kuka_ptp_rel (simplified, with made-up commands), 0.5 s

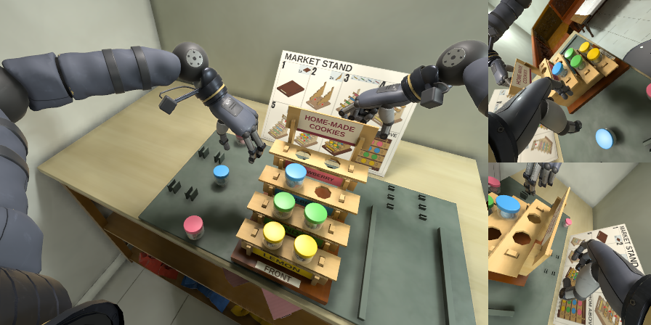R joints 90 21 -83 57 111 -68 -44, 661 -60 999, 0 0 -100, 26 97 0, 26, tips 16 19 107, 16 75 108, 6 43 74, -10 40 66, -21 39 60. L joints 101 56 -103 96 -52 63 110, 512 199 977, 11 -3 -99, 14 99 -1, 58, tips 15 -10 124, 24 -84 126, 6 -83 126, -10 -40 66, -21 -39 59. Torso joints 661. Base. Head 22 46. Camera 125 30 1374, 64 26 -72, 38 -93 0

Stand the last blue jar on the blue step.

R: PTP_REL {A1 0.00, A2 0.06, A3 0.01, A4 0.06, A5 0.01, A6 0.01, A7 0.00}
R: GRIP(25.6)
L: PTP_REL {A1 -6.26, A2 2.81, A3 -2.77, A4 -6.82, A5 -0.82, A6 -3.72, A7 1.71}
L: GRIP(58.7)
